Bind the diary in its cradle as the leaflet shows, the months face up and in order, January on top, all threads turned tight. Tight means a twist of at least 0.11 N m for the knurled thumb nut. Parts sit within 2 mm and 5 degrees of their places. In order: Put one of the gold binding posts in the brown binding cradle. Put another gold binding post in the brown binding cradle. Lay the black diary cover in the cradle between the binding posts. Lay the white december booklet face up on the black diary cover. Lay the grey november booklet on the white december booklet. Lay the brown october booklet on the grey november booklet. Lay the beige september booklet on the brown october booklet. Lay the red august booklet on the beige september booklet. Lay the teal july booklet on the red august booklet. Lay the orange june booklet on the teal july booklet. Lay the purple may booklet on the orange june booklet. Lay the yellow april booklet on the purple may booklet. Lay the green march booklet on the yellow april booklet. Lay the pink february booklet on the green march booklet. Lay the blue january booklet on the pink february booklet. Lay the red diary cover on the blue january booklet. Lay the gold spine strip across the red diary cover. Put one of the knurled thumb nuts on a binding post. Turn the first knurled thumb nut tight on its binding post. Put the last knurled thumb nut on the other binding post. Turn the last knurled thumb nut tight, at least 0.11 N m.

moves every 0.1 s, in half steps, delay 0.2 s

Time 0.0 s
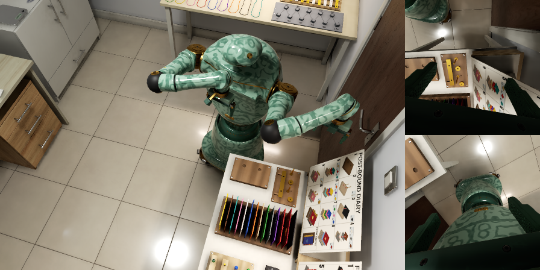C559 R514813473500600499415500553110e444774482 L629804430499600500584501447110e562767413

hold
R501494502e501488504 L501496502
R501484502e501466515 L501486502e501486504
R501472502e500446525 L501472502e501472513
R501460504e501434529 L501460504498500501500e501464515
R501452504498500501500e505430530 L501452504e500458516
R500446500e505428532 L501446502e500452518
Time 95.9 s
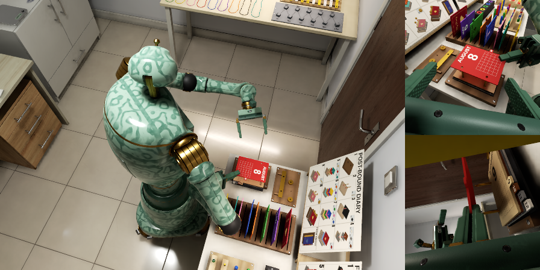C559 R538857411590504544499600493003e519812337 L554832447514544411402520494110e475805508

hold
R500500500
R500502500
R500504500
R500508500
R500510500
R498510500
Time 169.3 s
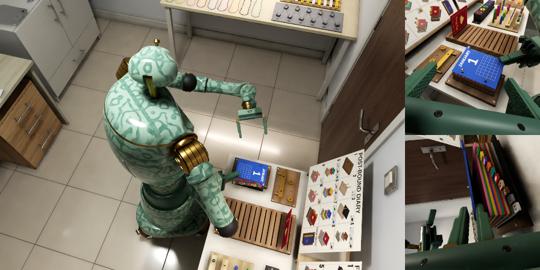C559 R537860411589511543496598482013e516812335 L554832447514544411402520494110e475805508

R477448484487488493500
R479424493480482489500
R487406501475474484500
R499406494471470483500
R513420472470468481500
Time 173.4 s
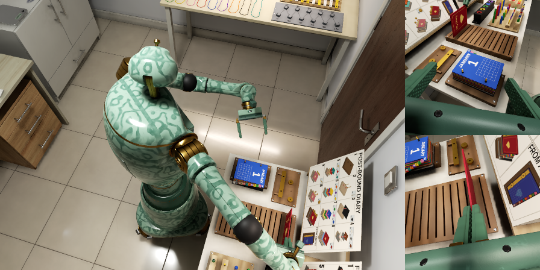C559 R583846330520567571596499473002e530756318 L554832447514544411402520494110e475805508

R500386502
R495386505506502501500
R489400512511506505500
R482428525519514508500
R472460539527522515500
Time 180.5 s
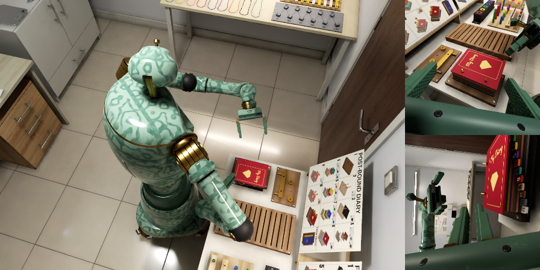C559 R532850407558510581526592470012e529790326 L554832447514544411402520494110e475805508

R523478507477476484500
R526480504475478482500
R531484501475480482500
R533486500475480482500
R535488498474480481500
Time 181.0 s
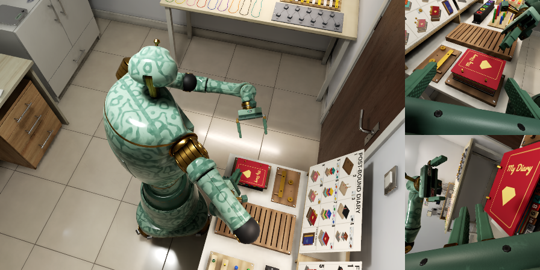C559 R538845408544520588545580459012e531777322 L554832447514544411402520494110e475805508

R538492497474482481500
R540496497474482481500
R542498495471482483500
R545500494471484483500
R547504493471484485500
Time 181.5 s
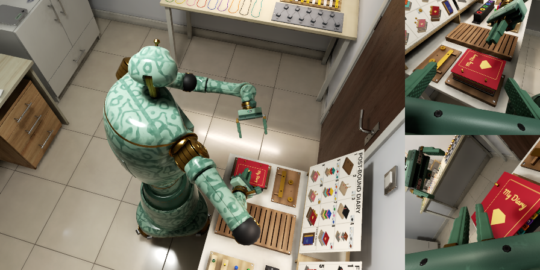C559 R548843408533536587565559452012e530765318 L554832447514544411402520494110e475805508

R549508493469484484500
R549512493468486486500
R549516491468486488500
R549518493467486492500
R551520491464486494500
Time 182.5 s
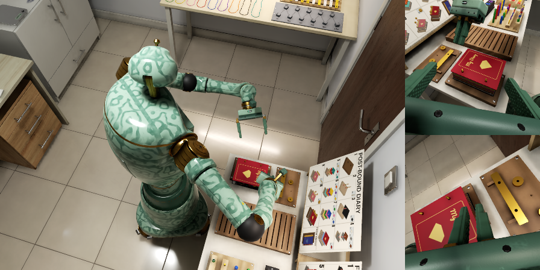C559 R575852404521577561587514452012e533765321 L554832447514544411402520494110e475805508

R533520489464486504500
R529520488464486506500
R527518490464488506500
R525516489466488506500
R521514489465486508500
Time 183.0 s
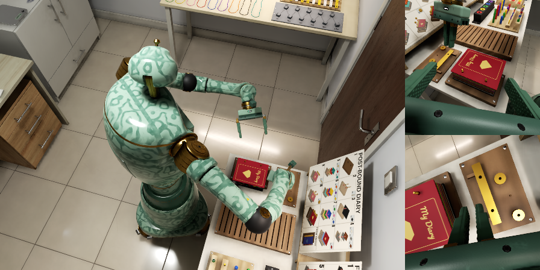C559 R584858401512593535592503460012e541771329 L554832447514544411402520494110e475805508

R517512488467488509500
R515510489470490507500
R510506492474490506500
R507502496483492504500
R503500497491496502500
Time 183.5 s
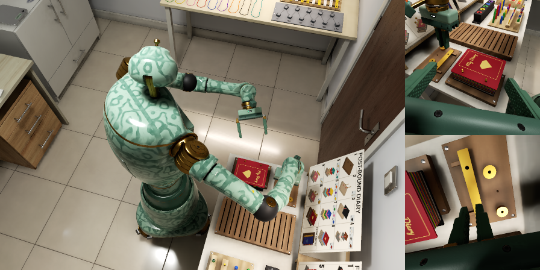C559 R590861398502600507595500470012e548777340 L554832447514544411402520494110e475805508

R501500496496500501500
R500500500
hold
hold
hold
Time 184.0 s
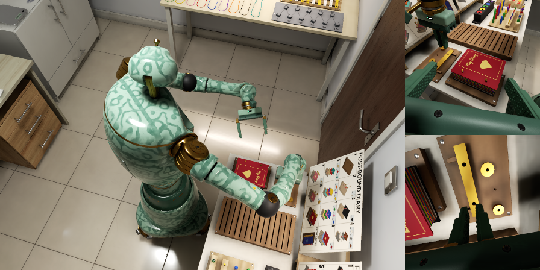C559 R591861398500600500596500472012e551778345 L554832447514544411402520494110e475805508

R501506506500500500522
R503514513
R504524517
R505532522
R504538519
R503538515
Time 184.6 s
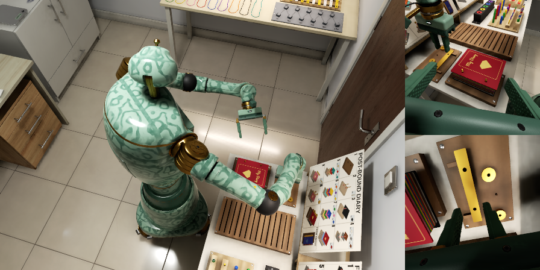C559 R592865401500600500596500472034e552781349 L554832447514544411402520494110e475805508

R502534511
R499526504
R500518500
R500510500
hold
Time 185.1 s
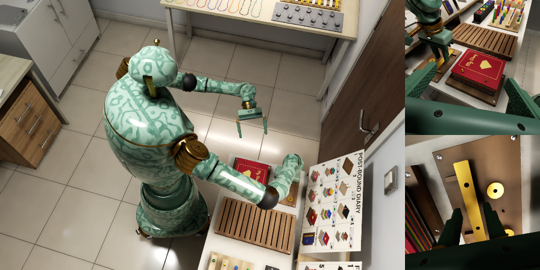C559 R592875404500600500596500472034e552786354 L554832447514544411402520494110e475805508

hold
hold
R500500498500500500466
hold
hold
hold
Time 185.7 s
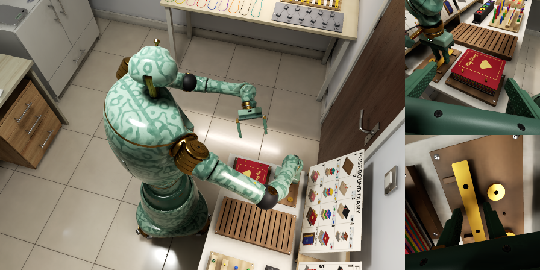C559 R593876404500600500596500472019e552786354 L554832447514544411402520494110e475805508

R498494501500498498500
R498486501500496498500
R495476503500492500500
R491466504500484502500
R488460506500476500500
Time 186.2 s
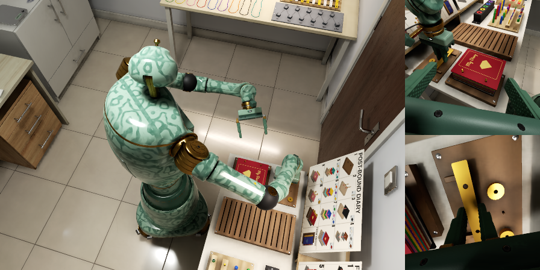C559 R592873404500600500597500476019e552785353 L554832447514544411402520494110e475805508

R486460509500468500500
R483462510500464500500
R483462512500462500500
R481464512500462502500
R479466511500462502500
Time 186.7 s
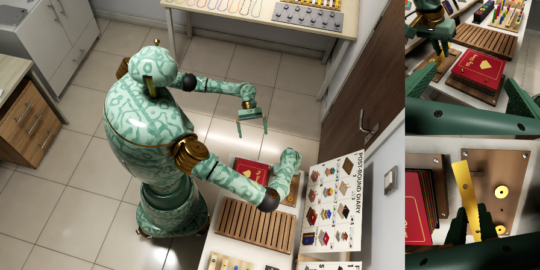C559 R589864406501600500600499502019e552781350 L554832447514544411402520494110e475805508

R476472515500462500500
R469480517500462500500
R464488520500462502500
R464492522500462502500
R461496526502462500500
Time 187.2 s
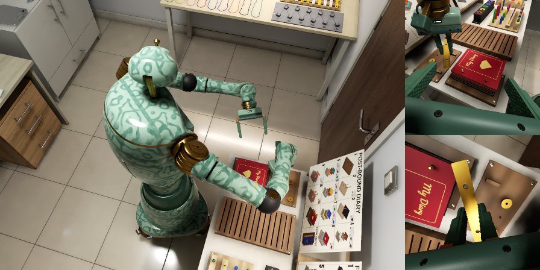C559 R582857410501600500593500537019e552779348 L554832447514544411402520494110e475805508

R459496525502462500500
R458496523500462500500
R460496523500462500500
R462496524500462500500
R462496524500462502500
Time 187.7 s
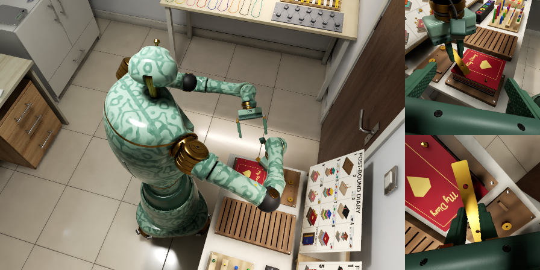C559 R571856417501600500573500568019e553780350 L554832447514544411402520494110e475805508

R460498523500464502500
R462502522502464500500
R464506520502464500500
R471510518500466500500
R476510515500472500500
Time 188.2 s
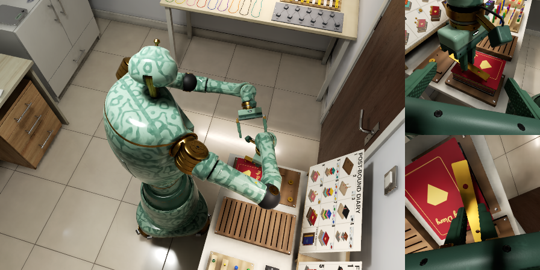C559 R560856424500600500542500591019e553783354 L554832447514544411402520494110e475805508

R483508510500482500500
R491504504500490500500
hold
hold
hold
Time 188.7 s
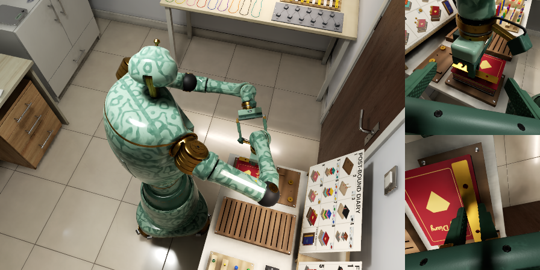C559 R557858426500600500527500596019e554785356 L554832447514544411402520494110e475805508

hold
R500502500
R500506500
R500508500
R500508500
R500508500
R500508500
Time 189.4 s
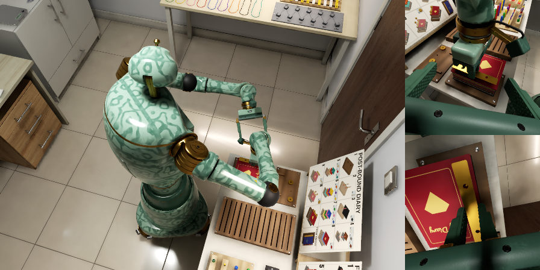C559 R557860426500600500528500596019e553785356 L554832447514544411402520494110e475805508

R500508500
R498508500
R498506500
hold
hold
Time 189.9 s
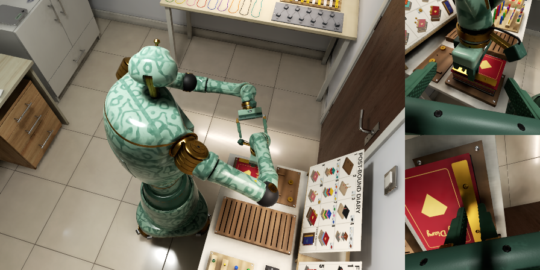C559 R557862426500600500528500596019e553786357 L554832447514544411402520494110e475805508

hold
R500500500500500500519
hold
hold
hold
R498494500 L500496502
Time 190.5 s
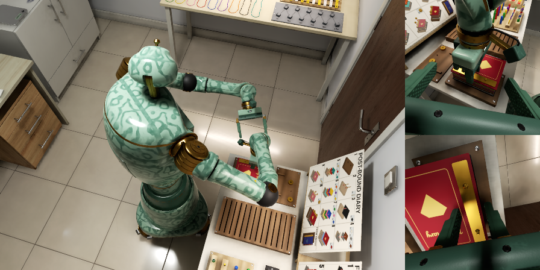C559 R557863426500600500528500596038e553787357 L554832447514544411402520494110e475805508

R500488500 L499492506
R505480497500496500500 L497486512
R514476495500490500500 L496480518498500500500
R527476490500484500500 L495474523
R539482482500476500500 L496468528496500499500
R548490478500468500500 L495466530
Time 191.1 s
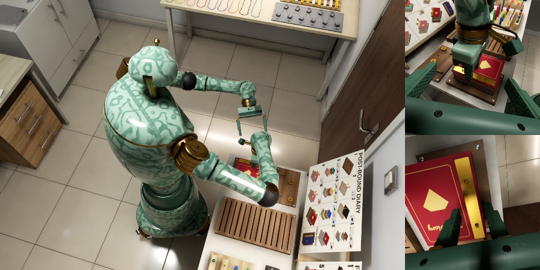C559 R558859425500600500524500597038e553785356 L554829450514544411402520494110e475804510

R555494476500464500500 L495466530498500500500
R557496474500464500500 L494466527498500500500
R557498474500464500500 L493466529496500499500
R557500476500464498500 L496470528
R557506476502464499500 L496472526498500500500
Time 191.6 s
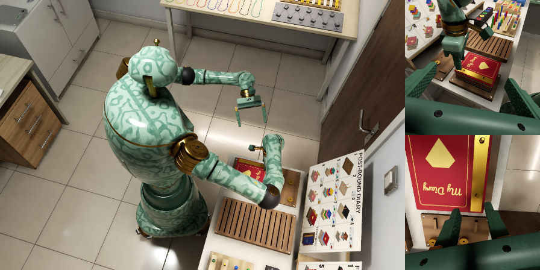C559 R572856420500600500495500600038e553782353 L553820458515542410402520494110e473802516

R557514474502464500500 L495476519498500500500
R557522474500462500500 L497482514
R557528474500462498500 L498490508
R555532476500464498500
R553532475500466498500
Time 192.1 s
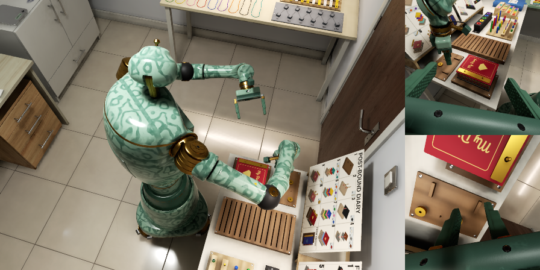C559 R589860412499600500458500591038e553784354 L552813464515540410402521493110e472799521

R548530478500468498500
R539522484500474498500
R525514489500482498500
R514508493500490498500
hold
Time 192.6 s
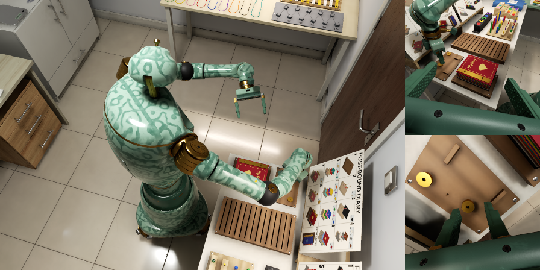C559 R601867407500600500436500577038e553787359 L552813464515540410402520493110e472799521

hold
hold
R500506500
R502512500
R501520502
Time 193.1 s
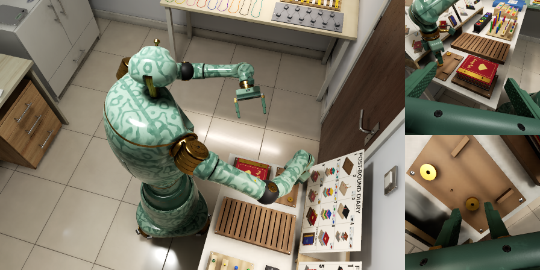C559 R603869406500600500433500574038e553788359 L552813464515540410402521493110e472799521

R500528502
R500530502
R500526500
R498520500
R498512500
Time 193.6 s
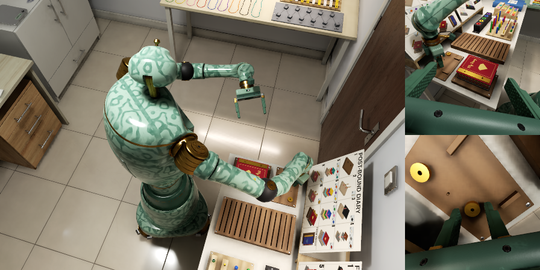C559 R604876407500600500433500574038e553792364 L552813464515540410402520493110e472799521

R500504500
hold
hold
R500498500500500500462
hold
hold
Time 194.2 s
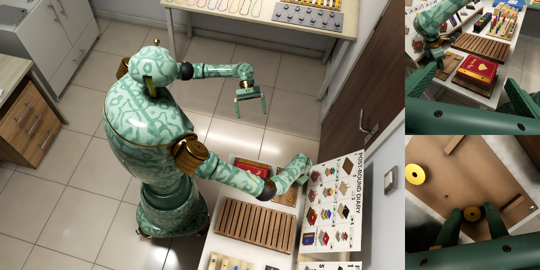C559 R604878407500600500433500574038e553793364 L552813464515540410402521493110e472799521

hold
R498496500500498500500
R496488501
R489476504500494500500
R480466506500486500500
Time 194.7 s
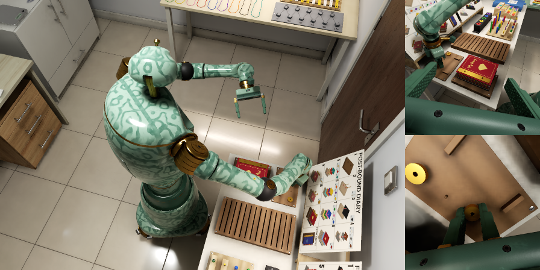C559 R603877407500600500432500573022e553792364 L552813464515540410402520493110e472799521

R467458509500478502500e503472470
R456452512500472502500
R449450515500468502500
R445452516500464502500
R440456519500462502500
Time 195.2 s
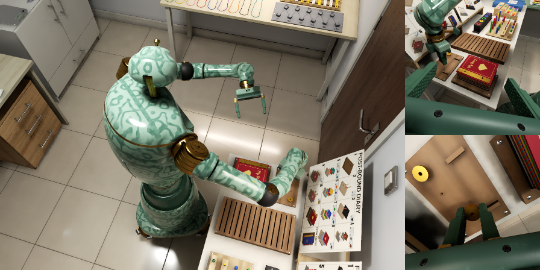C559 R594866410501600500418501557022e553785355 L552813464515540410402520493110e472799521

R436464520500464502500
R427474522500464502500
R421486523501462502500
R416492526501462502500
R414496527500464502500
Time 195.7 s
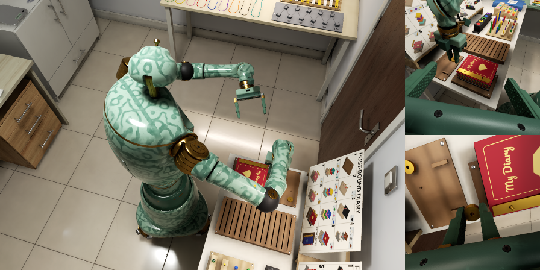C559 R576857415501600500403501525022e552782350 L552813464515540409402520493110e472799521

R416498526500464502500
R418500524500464502500
R429502522500470500500
R443504517500474500500
R456504512500480502500
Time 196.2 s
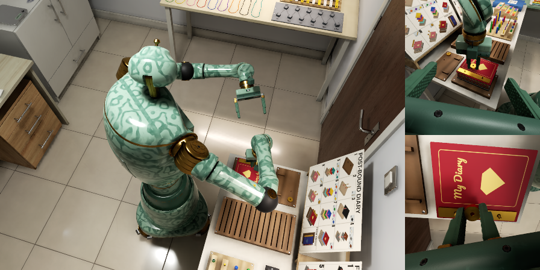C559 R554857422501600500400501493022e551785352 L551813464515540410402520493110e472799521

R473502508500488502500
R486502505
R496500501502498500500
R498500500
hold
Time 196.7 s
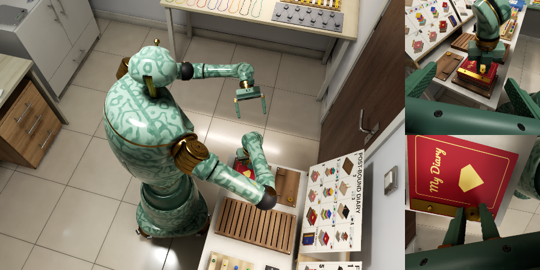C559 R548858424500600500402500482022e551787353 L552813464515540410402520493110e472799521

hold
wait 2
R500498502
R499498504
R498500508
R498500510
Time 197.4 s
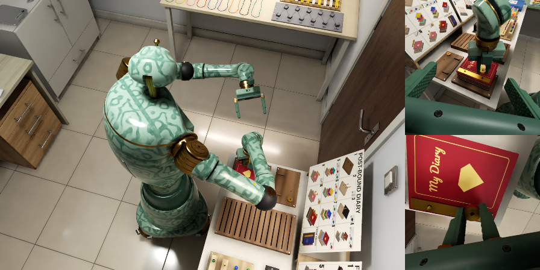C559 R548858424500600500402500482022e551787353 L551813464515540410402520493110e472799521

R498500510
R498498510
R497498512
R497500512
R498500510
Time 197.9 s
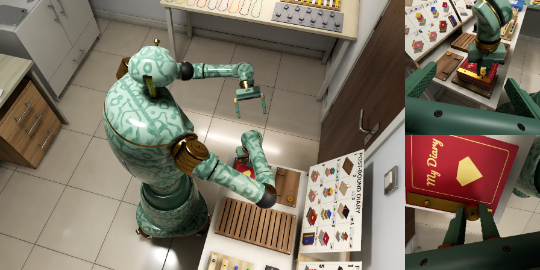C559 R547858427500600500402500482022e552788356 L552813464515540410402521493110e472799521

R498500508
R497504505
R497508503
R498508501
R500508500
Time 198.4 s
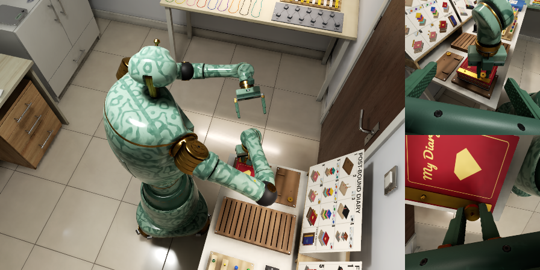C559 R547859429500600500402500482022e552789358 L552813464515540410402521493110e472799521

R500508498
hold
hold
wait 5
R500500500500506500500
R500500500500542500500
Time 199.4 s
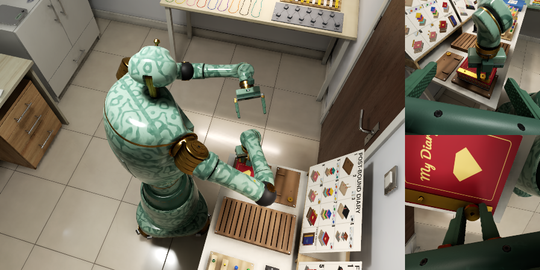C559 R547861429500600500402500482022e552790359 L551813464515540410402521493110e472799521

R500500500500582500500
R498500500498600500500
R498500500498602500500
R498500500500602500500
R498500500500604500500
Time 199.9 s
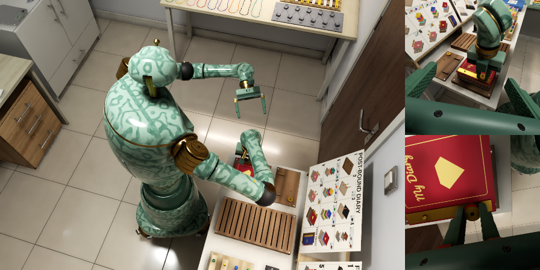C559 R547861429500600500405500533022e552790359 L551813464515540410402521493110e472799521

R498500500500604500500
R498500500500602502500
R498500500500602502500
R498500500498602501500
R498500501498602501500
